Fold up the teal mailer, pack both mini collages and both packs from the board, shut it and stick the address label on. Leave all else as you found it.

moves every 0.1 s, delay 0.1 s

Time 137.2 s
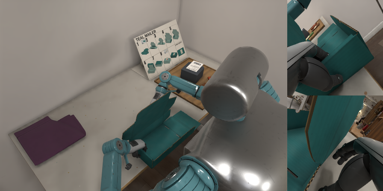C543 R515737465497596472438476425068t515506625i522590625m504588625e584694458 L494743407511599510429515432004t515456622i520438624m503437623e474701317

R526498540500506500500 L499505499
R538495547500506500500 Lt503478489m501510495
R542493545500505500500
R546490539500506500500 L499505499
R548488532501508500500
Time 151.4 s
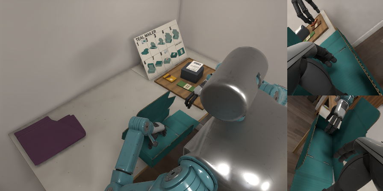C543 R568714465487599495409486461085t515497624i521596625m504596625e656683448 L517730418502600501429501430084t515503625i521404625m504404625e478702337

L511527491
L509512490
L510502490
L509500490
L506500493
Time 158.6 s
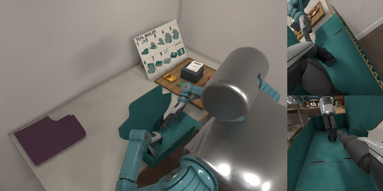C543 R549747455520570431406495467029t555604575i527643597m505653603e614701456 L512746419501600502441502419085t515503624i521404625m504403625e481706332

R528500501m500502498
R532500508m500501499
R528501517m500500499
R521501521m500499500
R511500516 Lm499496501
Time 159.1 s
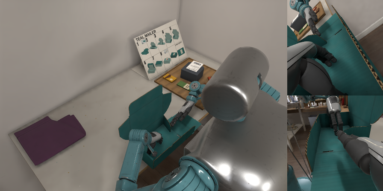C543 R563747460519570431406494467030t555604575i527643597m505653602e623698456 L512746419500600502441502419085t515503624i521404625m504403625e481706332

hold
hold
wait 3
R499502502
hold
Lt500491501
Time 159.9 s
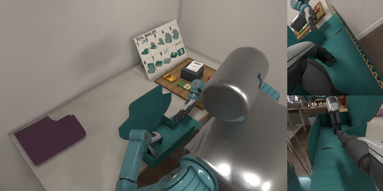C543 R564748461520570431406494467030t555604575i527643597m505653601e623698457 L512746419501600502441502419085t515503624i521404625m504403625e481706332

Lm499497501
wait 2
R517499510500504500500
R536498518500507500500e529488501 Lm500497501
R547498516e533485501
R547499506500499500500
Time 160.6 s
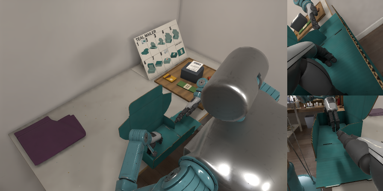C543 R576747466515570430404494473030t555604575i527643597m505653602e632694457 L512746419500600502441502419085t515503624i521404625m504403625e481706331

R546499495500493500500
R544500486500491499500
R539502475499493499500
R529503465 Lt499490501
R506504460
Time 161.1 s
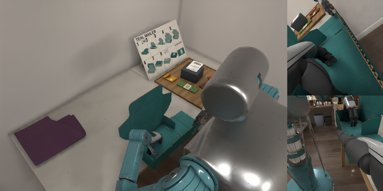C543 R597747456522570432407495464030t555604575i527643597m505653602e648688451 L512746420501600502441502419085t515503624i521404625m504403625e481706331

R483503464 Lm499498501
R474502487
R475500510500499500500
R473500521500498500500m500499501
R469499519500496500500m499499501
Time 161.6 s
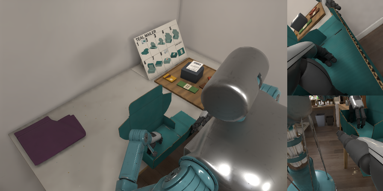C543 R588747450524570433407495462029t555604575i527643597m505653602e647690450 L512746419500600502441502419085t515503624i521404625m504403625e481706332

R465500513500495500500m498500501
R463500506500493500500m498500500
R464501499500492500500m498502498
R466501494500490500500m499503496
R470501490500489500500m499503497
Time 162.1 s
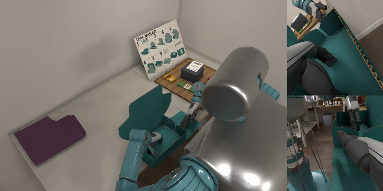C543 R569747453533570436414495450029t555604575i527643597m504652604e625698456 L512746419500600502441502419085t515503624i521404625m504403625e481706331

R474501487500488500500m500503497 Lt500490502m499499502
R481501486500488500500
R486501486500488500500i500500501 Lt500489502
R492501488500489500500m501499501e486500502 Lm499499501
R496501491500491500500e492497504 Lt500494501i500502500m499500500
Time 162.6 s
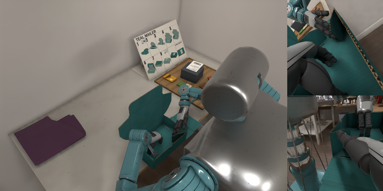C543 R560747447546570445426495433030t555604575i527644597m504654601e612700456 L512746420501600502441502419085t515503625i521404625m504404626e481706331

R500501501500500500500i500501499e503494506 Lt500493501i500505501m500502500
R504500511500509500500i500500499 Lt500490501i500506501m500503500
R513500519500515500500i500501499 Lt500490501
R522500520500517500500i500501499 Lt500491501i500502500
R529500518500515500500i500499500 Lt500492501
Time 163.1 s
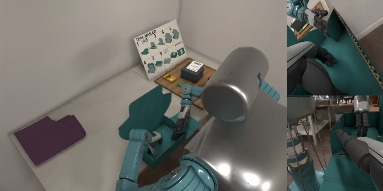C543 R565747451537570439417495444030t555604575i527645596m504653602e621697458 L512746420501600502441502419084t515504624i521407626m504404625e481706332

R530500514500512500500i500500499 Lt500493501i500501500m500501501
R519500508500507500500i500499500 Lt500494501i500499500
Lt500495501
Lt500496501m500500501
R499501501 Li500498500
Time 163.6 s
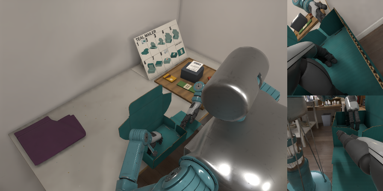C543 R573747455529570435411495454030t555604575i526643596m505653602e630694457 L512746420501600502441502419084t515505624i521407626m504405625e482706332

hold
R506503505503500506500 Lt500495501i500499500
R517507514510500516500 Lt500493501i500502500m500501501
R525511521515500524500 Lt500492501
R526512524517500527500 Li500502500
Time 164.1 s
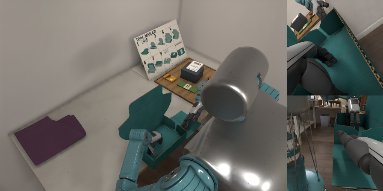C543 R578750460514582444414483453030t555604575i526643596m505653602e638692455 L512746420500600502441502419084t515505624i521406626m504405625e482706332

R524511525518500527500
R523510526518500527500 Lt500493501i500501500
R525511526516501525500 Lt500494501i499500500
R530513526513503522500 Lt500495501i500499500m500500501
R535518522508505517500 Lt500496501
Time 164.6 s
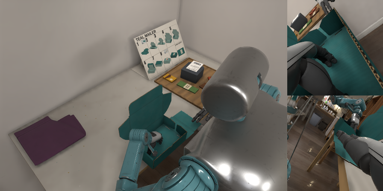C543 R591756474472592471425460446030t555604575i526643596m505653602e648691449 L512746420501600502441502419084t515505624i521406626m504405625e482706332

R538525516502506510500 Li500499500
R526530506499505505500
R504532496 Lt500495501
R486526488 Lt500494501i500501500m500500501
R477514483500500499500e501507491 Lt500493501i500502500m500501501
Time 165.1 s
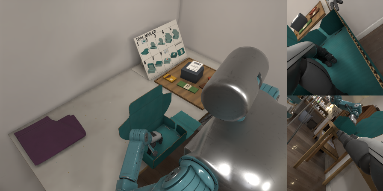C543 R599770475461588474427453451030t555604575i526643596m505653602e640698448 L512746420500600502441502419085t515505625i521406626m504405625e482706332

R480496485
R489478493 Li500501500
R494465499
R493460498 Lt500495500i500499500m500500501
R488458493
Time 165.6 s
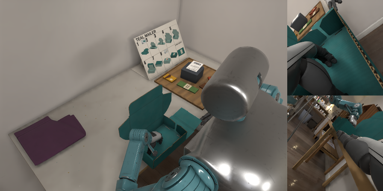C543 R593760472461589475426454451029t555604575i526643596m505653602e648694444 L512746420500600502441502419084t515505624i521407626m504405625e482706332

R483458488 Lt500496501
R478460483e519482496 Lt500496501i500499500
R474464479m499502498e515485497
R471470475m499503497e510490497 Li500499500m500499501
R469476472m499503497e506495497
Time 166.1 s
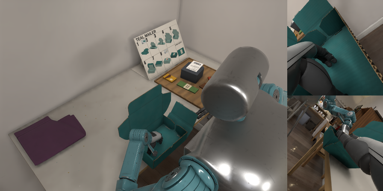C543 R581739462462589475426454451029t555604575i526643596m505653603e660684441 L512746420500600502441502419085t515505624i521405626m504405625e482706332

R467483470
R467490469 Lt500497501
R480496481
R504500505
R523506524m500500499 Lt500495501i500501500m500500501
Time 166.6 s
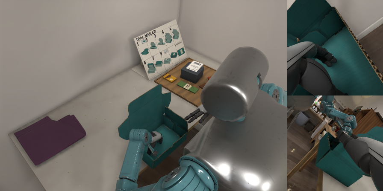C543 R571734452461589475426454451030t555604575i526643596m504655601e661684440 L512746420500600502441501419085t515505624i521405626m504405625e482706332

R531513531e500498502 Lt500493500i500502500
R531520531m500500499e496501504 Lt500492501m500501501
R529526530e492505506 Li500502500
R529524530 Lt500494501i500501500m500501501
R529515533m501499501 Lt500495501i500499500m500500501
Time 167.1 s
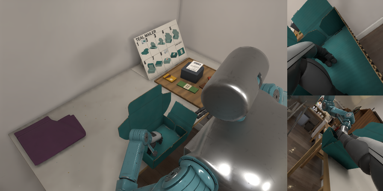C543 R586743467460588474427453451030t555604575i526643596m504654600e658686442 L512746420500600502441502419084t515505624i521406626m504405625e482706332

R519500532498500502500m501499502
R500488527496501505500 Lt500496501
R482480521495502508500
R472476516494503509500 Li500499500
R476480511495502507500 Lt500497500
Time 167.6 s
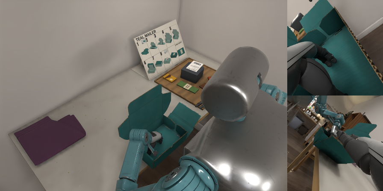C543 R585737479451581469431442457030t555604575i526643596m505654602e650688449 L512746420500600502441501419085t515505624i521405626m504405625e482706332

R487490506
Lt500496501
Lt500496501
hold
Ri500500501
Rt511492504i499496506m500498502
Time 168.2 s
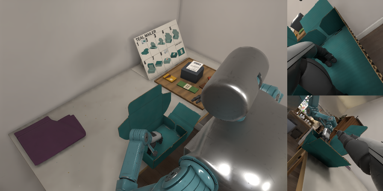C543 R581734481448579468433439458030t555604575i526643596m505654602e649689450 L512746420500600502441502419086t515505624i521404626m504405625e482706332

Rt523467520i498487513m499487511
Rt514438538i496472522m499470519
Rt479416544i496473519m500468517
Rt441415530m500469511
Rt450444512i498487506m500481505
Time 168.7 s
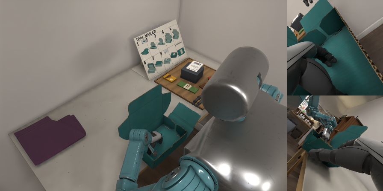C543 R581734481448579468433439458073t562531620i522616620m504621622e649689450 L512746420500600502441502419086t515505624i521404626m504405625e482706332

Rt467471498
Rt487489497m500496501
hold
hold
hold
hold
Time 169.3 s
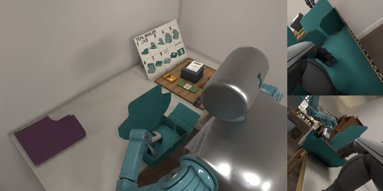C543 R581734481448579468433439458096t516488623i521606624m504606625e649689450 L512746420500600502441502419086t515505624i521404626m504405625e482706332

R499501500t499504501i500490502m500496500
R498501500499500501500t499510502i500485502m500490500
R497501499t500512501i500485501m500489500
R497502498t500513500i500489500m500488500
R496503497499500501500t500510500i500489500m500488500
R495503497499500502500t500511500i500496500m500488500
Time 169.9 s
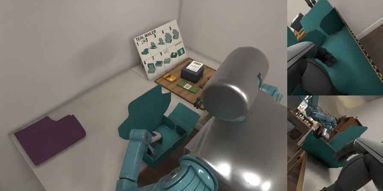C543 R580735479447578467433438459069t515504625i521586626m504590625e648690449 L512746420500600502441502419086t515505624i521404626m504405625e482706332

R494503496499500502500t500505500i500496500m500494500
R494503494498500502500t500503500i500497500m500495500e500502498
R493504493498500502500t500503500m500497500
R492505493498500503500t500503500
R490505492498500503500i500498500
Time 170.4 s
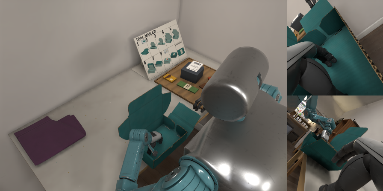C543 R577736476443575465436434461055t515511625i521581626m504581626e647693448 L512746420500600502441502419086t515505624i521404626m504405625e482706332

R490505491498500503500t500508499i500494499m500497499
R489506490498500504500t500501500i500499500m500499500
R488504489497500505500i500502500
R484491486496500506500
R480476483496500506500
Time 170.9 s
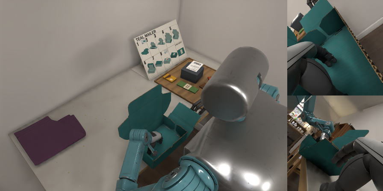C543 R571736470438568462442427464051t515514625i521580625m504580625e645697444 L512746420500600502441502419086t516505624i521404626m505405625e482706332

R478470480497500504500e510498492
R478474480e509497494
R478486482499500501500m500501500e503501495
R478498483
R476504482500500500500
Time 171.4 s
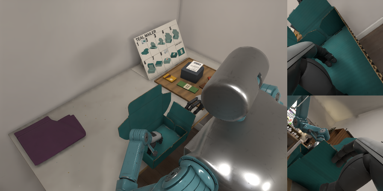C543 R559726460435565460445424466052t515513625i521580625m504580625e647697441 L512746420500600502441502419086t515505624i521404626m504405625e482706332

R472504481501500499500
R465505481502498498500
R461507483502496498500
R468505490502497497500i501501500 L499514496499501499500
R479502495502499496500
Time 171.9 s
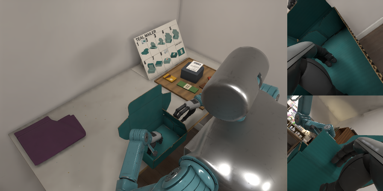C543 R543729452439568459444426462051t515513625i521578625m504581625e639703442 L512746420501600502441502419086t515505624i521404626m504405625e482706332

R485501497503501495500e496497509
R487501497504501493500i500503501
R488504498508500489500i500503501
R489506498511500485500
R490508497512500482500i499501500
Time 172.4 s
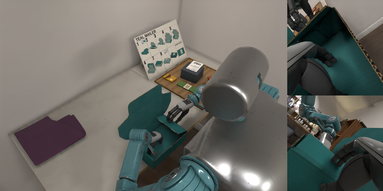C543 R537730450451581467433441455053t515513625i522582626m504581625e637699448 L512746420501600502441502419086t516505624i521404626m504405625e481706332

R492509496512500481500i499499500
R492510496513500480500i500499499
R493510496514500481500
R495507498509501487500
Rm500499500
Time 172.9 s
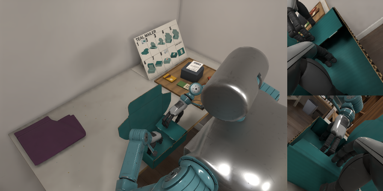C543 R535735449479597486420475446053t515513625i521581625m504581625e632693457 L512746420501600502441502419086t516505624i521404626m504405625e481706332

hold
hold
R500502501501500499500t500505500i500495500m499500500
R500503501501500498500m499500500
R500504501501499498500t500505500i500495500m500499500
R500505501t500504500i500501500m501500500
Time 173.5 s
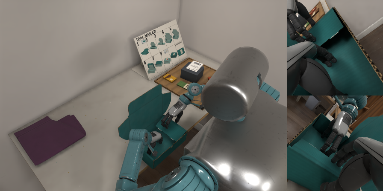C543 R535735449481597488419477446048t515517625i521577625m504582625e631693458 L512746420501600502441502419086t516505624i521404626m504405625e481706332

R500507501501498498500t500504500i500501500
R501509501502497497500t500501500
R501511501502496496500t500505499i500495500m500497500
R502511501502496496500
R502511501502496497500t500505499i500494500m500497500
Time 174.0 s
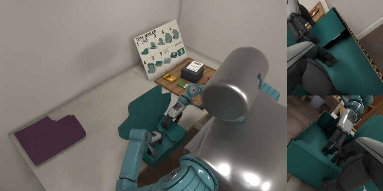C543 R535738449486598490421482442042t515522624i521577625m505581625e629694458 L512746420501600502441502419086t516505624i521404626m504405625e481706332

R502511500502496497500i500495500m500497500
R501508500501497498500t500503500
Rt500503500i500496500m500498500
Rt500504500i500496500m500498500
Rt500506499i500494499m500497500
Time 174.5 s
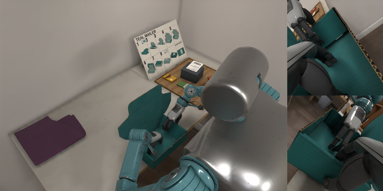C543 R536741449489599491423486438035t515525624i521573625m505577625e627694458 L512746420501600502441502419086t516505624i521404626m504405625e481706332

Rt500507499i500493499m500497500
Rt501508498i500493499m500497499
Rt501509498i500493499m500497499
Rt501511498i500493499m500497500
R499502500i500492499m500497500
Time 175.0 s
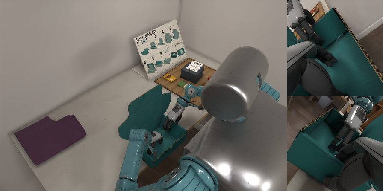C543 R536742449489599491423486438028t515528624i521569625m505572624e628694458 L512746420501600502441502419086t516505624i521404626m504405625e481706332

R499502500500499500500t501513497i500492498m500497500
R499503499500498500500t501514496i499491498m500497499
R500504500499497500500t501515496i499491498m500497499
R500505500499497500500t501515496
R501505500500497500500t501515496i500490498m500497500
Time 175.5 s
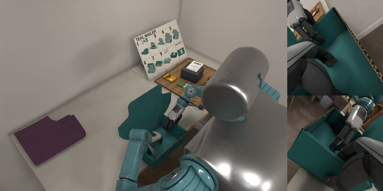C543 R537742450490599491424486436021t515532623i521567625m505569624e627694459 L512746420501600502441502419086t516505624i521404626m504405625e481706332

R501505501500496500500t501515495i500489497
R502506501t501516495i500487496m500496499
R503506502i500486496
R503506502t501516494m500495498
R504506503500499499500t501517494i500485495
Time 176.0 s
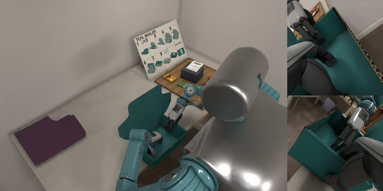C543 R537742450489599491427486433019t516534623i521568625m504569624e627694459 L512746420501600502441502419086t516505624i521404626m504405625e481706332

Ri500484495
R503505502t501517494i499482495m500494498
R503505502
R503504502t501518493i499480494m500492498
hold
Rt502519492i500479493
R503503502
Rt502521491i500478492m500491497
hold
Rt502522490i500476491m501490496
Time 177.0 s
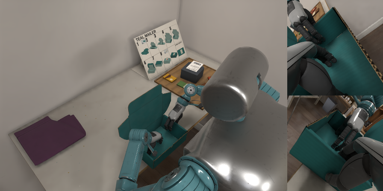C543 R538742451489599490427486433018t516536622i521568625m504569624e627694459 L512746420501600501441502419085t516505624i521404626m504404625e481706332

hold
hold
R503503502
R503502502
R503501502
R503500502
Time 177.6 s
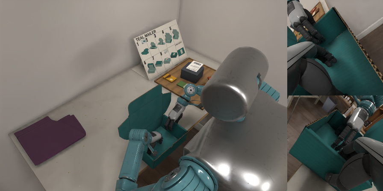C543 R538742451489599491427486433017t516536622i522568625m505569624e627694459 L512746420501600501441502419085t516505624i521404626m504404625e481706332

R503499502
R502498502
hold
hold
Rt501524490i498478493m500492498
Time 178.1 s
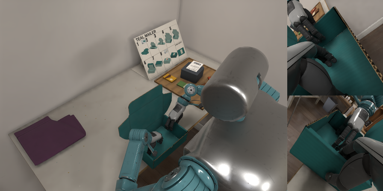C543 R538742451490599491427487433012t517537622i522564624m505565623e628694459 L512746420501600501441502420086t515505624i521404626m505404625e481706332

hold
hold
Rt501525489i500480492m500493498
hold
hold
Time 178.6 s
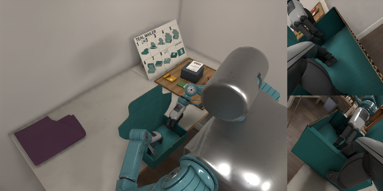C543 R539742451490599491427487433004t516541622i521559624m505560622e628693459 L512746420501600502441502420086t515505624i521404626m505405625e481706332

Rt501525488i498481492m500494498
L499511496
R499499500 L499502496
R500500501 L500491496
R500501501 L501476497
R501503500 L501469500t500501500i500499500m500499500
